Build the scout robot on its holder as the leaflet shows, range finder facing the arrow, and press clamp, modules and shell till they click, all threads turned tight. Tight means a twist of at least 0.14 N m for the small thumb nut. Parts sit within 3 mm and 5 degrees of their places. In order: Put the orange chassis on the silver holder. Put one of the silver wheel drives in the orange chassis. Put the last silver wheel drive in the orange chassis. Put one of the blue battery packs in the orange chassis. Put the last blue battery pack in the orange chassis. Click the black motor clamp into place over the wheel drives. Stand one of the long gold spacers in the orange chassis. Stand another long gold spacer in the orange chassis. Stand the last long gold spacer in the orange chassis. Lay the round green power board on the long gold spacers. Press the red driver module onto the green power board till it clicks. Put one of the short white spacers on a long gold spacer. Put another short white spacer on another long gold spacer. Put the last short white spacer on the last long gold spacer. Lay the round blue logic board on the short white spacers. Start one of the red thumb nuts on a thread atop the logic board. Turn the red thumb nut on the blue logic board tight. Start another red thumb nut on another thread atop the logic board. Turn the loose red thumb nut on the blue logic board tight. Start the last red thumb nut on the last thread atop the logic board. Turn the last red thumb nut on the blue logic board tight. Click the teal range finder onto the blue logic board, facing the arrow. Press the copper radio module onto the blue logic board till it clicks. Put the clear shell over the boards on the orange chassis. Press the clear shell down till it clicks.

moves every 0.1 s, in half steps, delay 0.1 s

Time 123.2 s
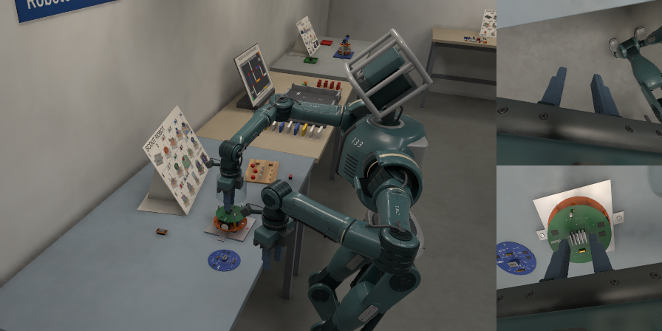C528 R493714586500600501532499595029e535644647 L523698489500600500566500575037e584649445

R543476565500496500500
R554498580500496500500
R560510587500494500500
R563514592501494498500
R563514592501496498500
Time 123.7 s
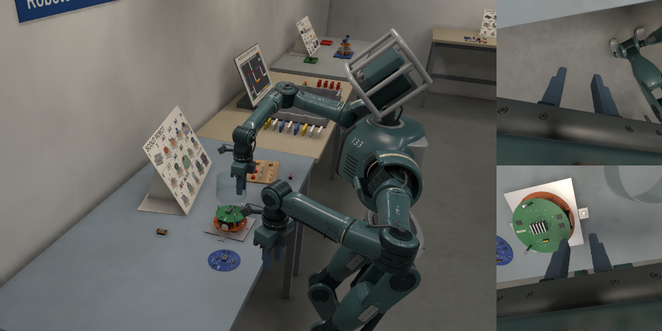C528 R505711604499600501528500596029e544640670 L523698489500600500566500575037e584649445

R562514590499496497500e555496586
R562516590499494497500
R563516589500494500500
R563514589500494500500
R562514590501494498500
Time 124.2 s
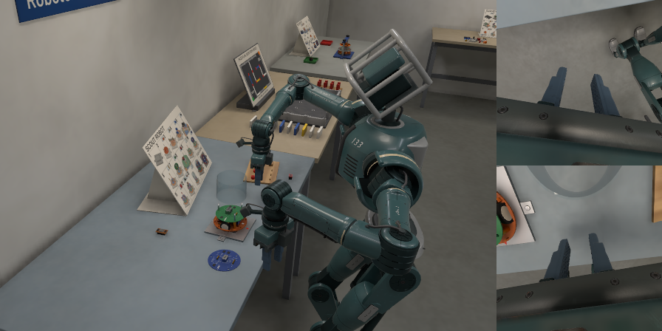C528 R522715628499600500524500597029e561641693 L523698489500600500566500575037e584649445

R562514590501494498500
R562516590501494498500
R562514590
R562514590501496498500
R563514589500494500500
